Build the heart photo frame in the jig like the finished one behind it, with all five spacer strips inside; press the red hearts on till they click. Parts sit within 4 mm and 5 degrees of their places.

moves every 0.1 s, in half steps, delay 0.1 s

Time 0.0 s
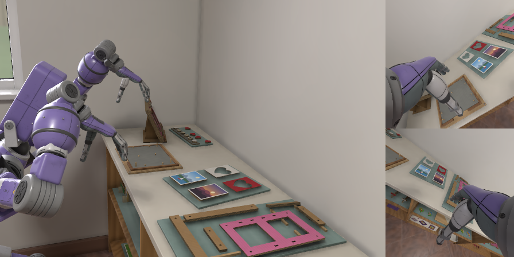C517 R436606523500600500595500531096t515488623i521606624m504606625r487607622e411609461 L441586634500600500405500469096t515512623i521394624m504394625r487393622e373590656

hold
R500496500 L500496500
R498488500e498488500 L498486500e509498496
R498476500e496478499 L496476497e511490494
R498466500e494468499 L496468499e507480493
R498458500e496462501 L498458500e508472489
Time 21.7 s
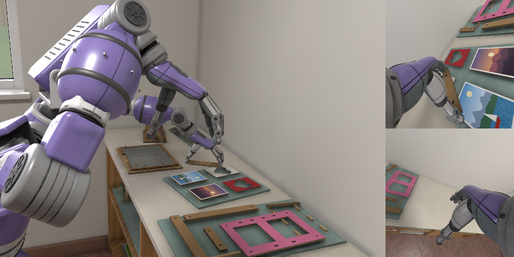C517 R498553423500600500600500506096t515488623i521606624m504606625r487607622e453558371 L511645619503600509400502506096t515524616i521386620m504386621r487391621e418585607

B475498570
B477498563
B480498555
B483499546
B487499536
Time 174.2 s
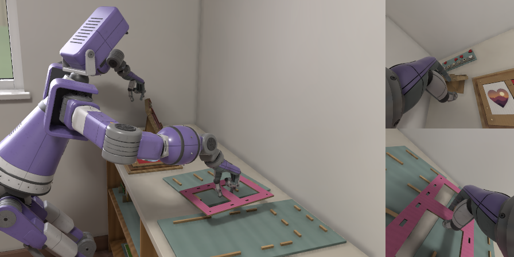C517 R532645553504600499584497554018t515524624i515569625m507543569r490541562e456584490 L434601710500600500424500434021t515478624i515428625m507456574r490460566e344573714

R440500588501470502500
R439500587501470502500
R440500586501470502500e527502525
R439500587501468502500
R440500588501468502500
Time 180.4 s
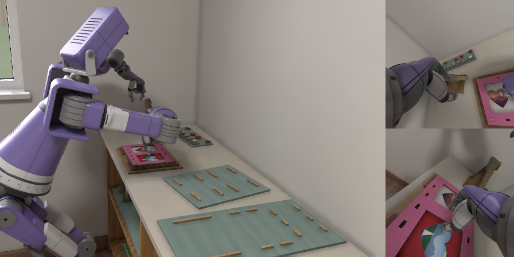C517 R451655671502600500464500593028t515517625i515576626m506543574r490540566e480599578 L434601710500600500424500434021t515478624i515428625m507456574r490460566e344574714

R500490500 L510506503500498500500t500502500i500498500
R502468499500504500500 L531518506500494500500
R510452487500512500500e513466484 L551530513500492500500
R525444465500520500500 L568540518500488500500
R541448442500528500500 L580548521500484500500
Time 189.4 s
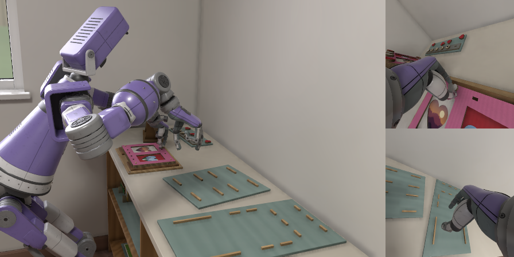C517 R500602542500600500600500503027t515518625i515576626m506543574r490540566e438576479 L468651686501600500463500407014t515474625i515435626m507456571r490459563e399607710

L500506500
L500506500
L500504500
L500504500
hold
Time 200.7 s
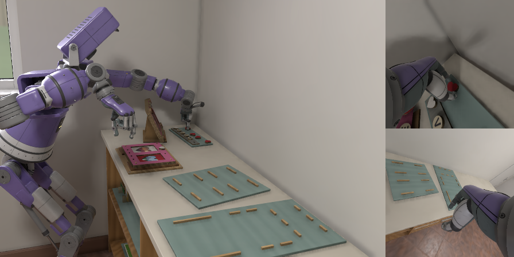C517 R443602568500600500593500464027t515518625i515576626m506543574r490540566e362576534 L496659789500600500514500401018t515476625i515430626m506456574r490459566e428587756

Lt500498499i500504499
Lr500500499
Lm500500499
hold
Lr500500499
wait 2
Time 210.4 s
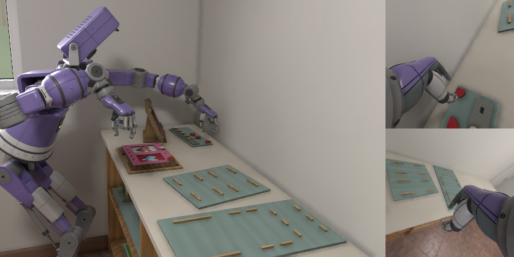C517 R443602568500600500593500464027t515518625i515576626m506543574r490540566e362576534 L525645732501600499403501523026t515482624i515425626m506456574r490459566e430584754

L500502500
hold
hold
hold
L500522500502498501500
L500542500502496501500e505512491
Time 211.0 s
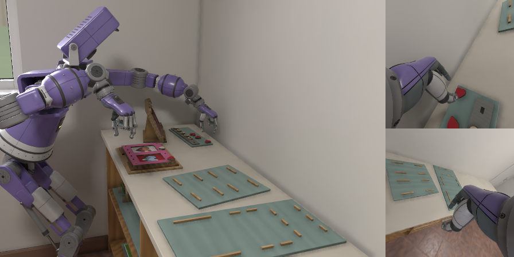C517 R443602568500600500593500464027t515518625i515576626m506543574r490540566e362576534 L525645732501600500403501523026t515481624i515425626m506456574r490459566e430584754

L500552500500496500500e505516491
L500546500
L499538502500498500500
L499528502
L500514500
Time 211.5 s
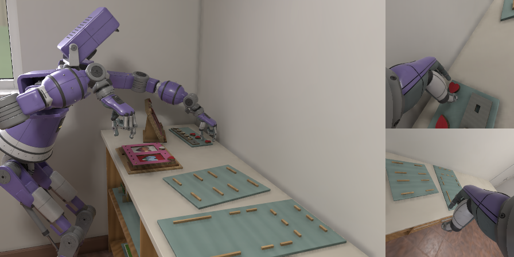C517 R443601568500600500593500464027t515518625i515576626m506543574r490540566e362576534 L524658732500600500402500520026t515482624i515425626m506456574r490459566e431589751

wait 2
L500502500
Lt501497500i500504500
Lt501495500i500506500
Li500506500
Lt500495500i500502499
Lt500495500
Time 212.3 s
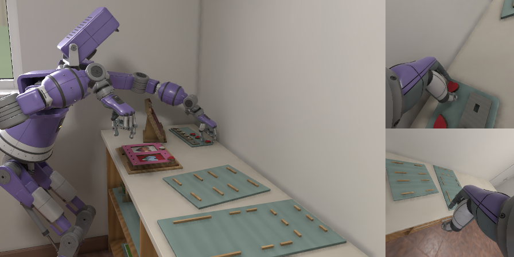C517 R443602568500600500593500464027t515518625i515576626m506543574r490540566e362576534 L524659732500600500402500520023t515480625i515427626m506456574r490459566e431590751

Lt500495500
Lt500494500i500501500
Lt500494499i500499500
Lt500493499
Lt500493499
hold
Li500499500
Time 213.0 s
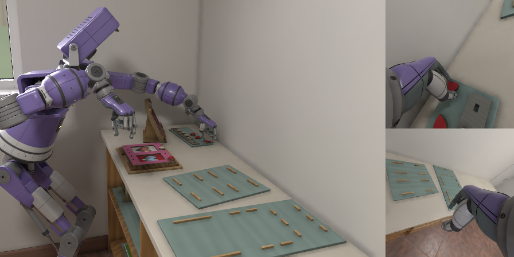C517 R443602568500600500593500464027t515518625i515576626m506543574r490540566e362576534 L524659732500600500402500520018t515474624i515427625m506456574r490459566e431590751

Lt501495500
hold
hold
Lt500494499
Lt500493499
hold
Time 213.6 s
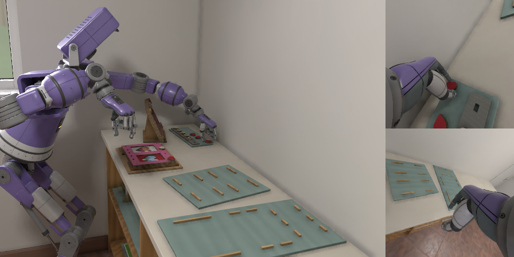C517 R443601568500600500593500464027t515518625i515576626m506543574r490540566e362576534 L524659732500600500402500520016t515472625i515426625m506456574r490459566e431590751

hold
Lt501498499i500501500
Lr500500499
Lm500500499
Lt500498500r500500498
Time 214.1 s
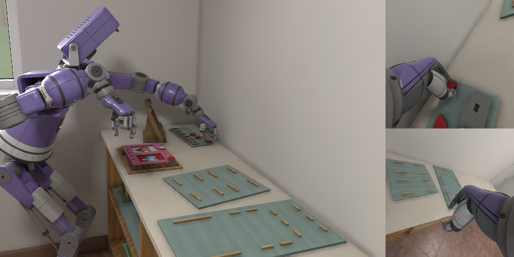C517 R443601568500600500593500464027t515518625i515576626m506543574r490540566e362576534 L524659732500600500402500520014t515470624i515426625m506456574r490459566e431590751

hold
hold
L500482500
L498462499500498500500
L487448495500488500500
L472450489500478500500
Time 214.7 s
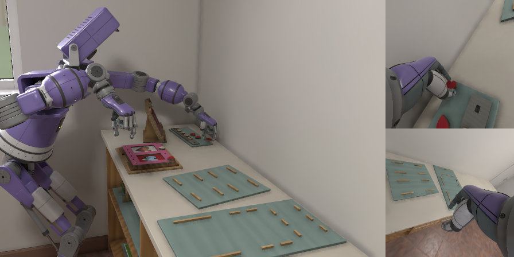C517 R443602568500600500593500464027t515518625i515576626m506543574r490540566e362576534 L524655732500600500402500520013t515469625i515426625m506456573r490459564e430587752

L456460480500470500500
L443474475499466502500e473460533
L439486473499464502500
L439492473500464500500
L443498475500464500500
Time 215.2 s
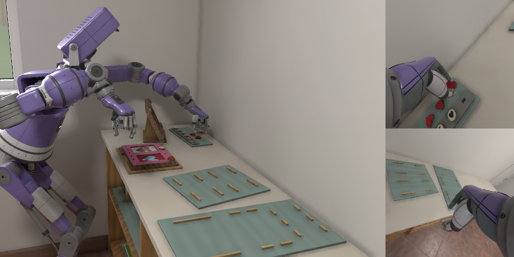C517 R443601568500600500593500464027t515518625i515576626m506543574r490540566e362576534 L512646727500600500400500492013t515469625i515426625m506456573r490459564e424577761

L445500476497464501500
L445500476497464501500
L445502476499466502500e501494498
L446502477501466503500e510494490
L447500476502464501500e510496490
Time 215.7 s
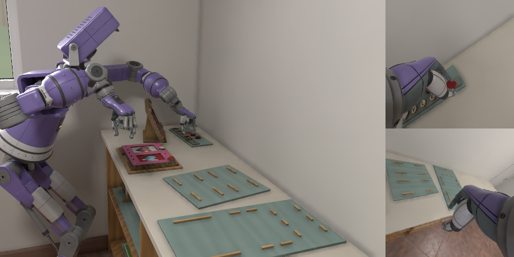C517 R443601568500600500593500464027t515518625i515576626m506543574r490540566e362576534 L496645720501600500408501460013t515469625i515426625m506456573r490459564e422576763

L445502476500464500500e511500488
L447500476499466502500
L443504475501466503500
L443500475499464502500
L443500475499464502500
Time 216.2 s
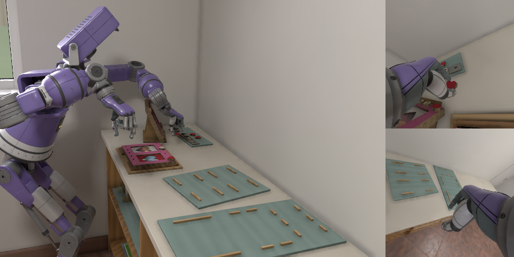C517 R443602568500600500593500464027t515518625i515576626m506543574r490540566e362576534 L481645714501600500427501432013t515469625i515426625m506456573r490459564e425577760

L441500474501466503500e522506473
L443502475501468503500e520502477
L447502476500470500500
L454506479500474500500
L463514484499478502500e514504478
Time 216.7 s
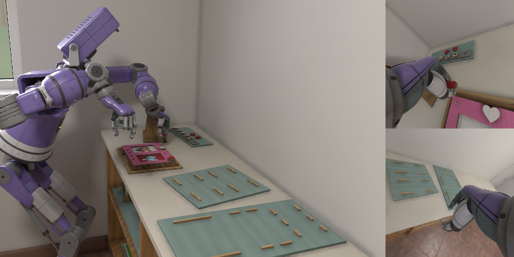C517 R443602568500600500593500464027t515518625i515576626m506543574r490540566e362576534 L465645708501600500451501413013t515469625i515426625m506456573r490459564e430578754

L478522490499484502500e512498482
L491524495499488502500e509498487
L498518499
L500506500500496500500
L500502500
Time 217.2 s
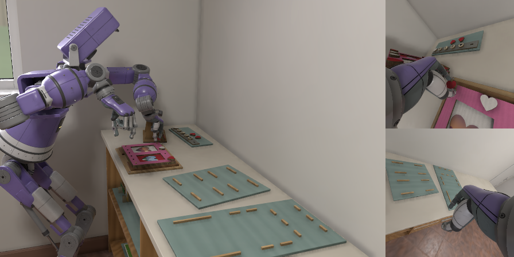C517 R443602568500600500593500464027t515518625i515576626m506543574r490540566e362576534 L460650705500600500464500407013t515469625i515426625m506456573r490459564e432579750

hold
hold
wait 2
L500484500502508501500
L498472499502516501500
L499482493500518500500
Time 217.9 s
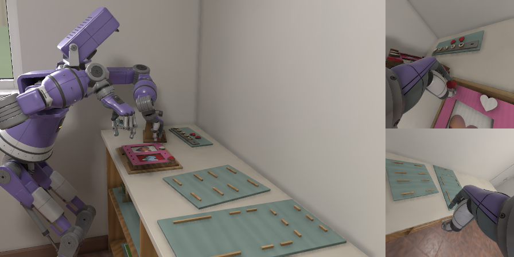C517 R443602568500600500593500464027t515518625i515576626m506543574r490540566e362576534 L460649705500600500463500407013t515469625i515426625m506456573r490459564e432579750

L500500488500520500500
L501514489502518501500
L500520496502514501500
L500516500
L499508502
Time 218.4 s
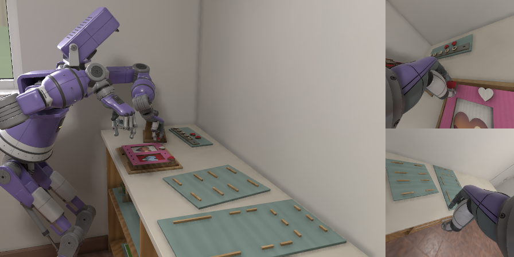C517 R443602568500600500593500464027t515518625i515576626m506543574r490540566e362576534 L460649704499600502448501415013t515469625i515426625m506456573r490459564e432578750

hold
hold
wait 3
L501500498501502498500
L501502498
L501504498
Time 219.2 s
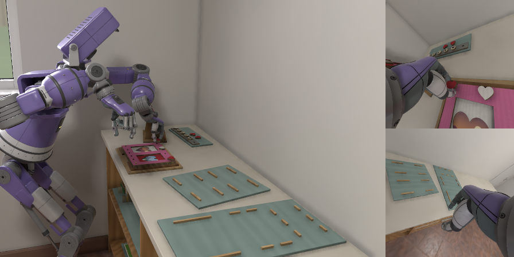C517 R443602568500600500593500464027t515518625i515576626m506543574r490540566e362576534 L460650704500600502447501415013t515469625i515426625m506456573r490459564e432579750

L501506498498500499500
L500506500
L499506502
L500506500
L500506500
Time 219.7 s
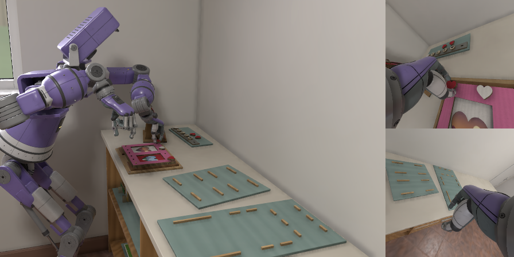C517 R443602568500600500593500464027t515518625i515576626m506543574r490540566e362576534 L460652703501600501447501415013t515469625i515426625m506456573r490459564e432580750

hold
hold
hold
hold
hold
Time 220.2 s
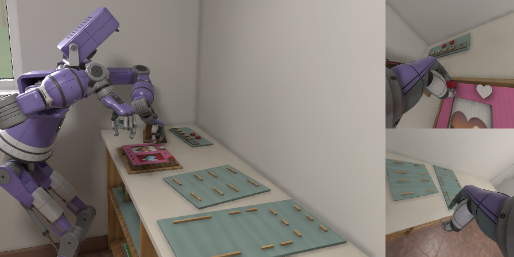C517 R443602568500600500593500464027t515518625i515576626m506543574r490540566e362576534 L460653703501600501447501415013t515469625i515426625m506456573r490459564e432580750

L500502500t500499500
Lt500501500i500501500
L500502500i500499500
Lt500502500i500498500
Lt500502500i500497500
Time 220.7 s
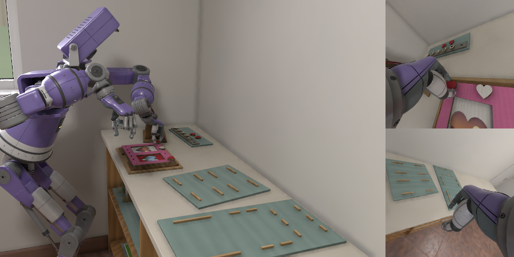C517 R443602568500600500593500464027t515518625i515576626m506543574r490540566e362576534 L460653703501600501447501415014t515470625i515426625m506456573r490459564e432581750

Lt500509500i500495500r500500501
Lt500510500i500497500m500500501
Li500499500r500500501
L500496500t501502500i500504500m500500501r500500501
L500478500502500501500i500506500e501482498
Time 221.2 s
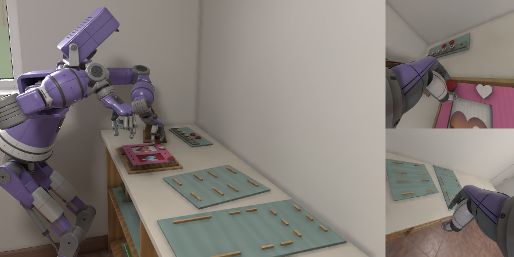C517 R443602568500600500593500464027t515518625i515576626m506543574r490540566e362576534 L460653703501600501447501415026t515480625i515421625m506456574r490459565e432581750

L507460504503498504500t500499500e500470500
L533462523502494505500
L558478544503492506500
L576490560505492507500
L582496570505492507500
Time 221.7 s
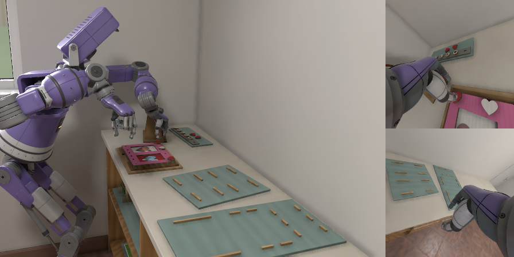C517 R443602568500600500593500464027t515518625i515576626m506543574r490540566e362576534 L466646708497600503450501414023t515479625i515427625m506456574r490459566e431575752

L576498581504492509500e491492511
L563500589504492509500e491494511
L548500599504492509500e485496519
L533502605504490509500e484500521
L526500610505490507500e484502521
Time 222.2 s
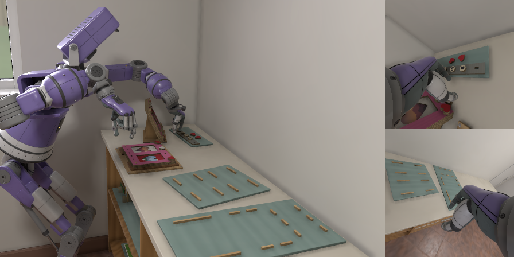C517 R443601568500600500593500464027t515518625i515576626m506543574r490540566e362576534 L485645731487599506457500410023t515479625i515427625m506456574r490459566e428574755

L518500608505492507500e484506521
L506500609504492509500e480506523
L495502609504490509500e484504521
L487500602504492509500e479500522
L478498593503494506500
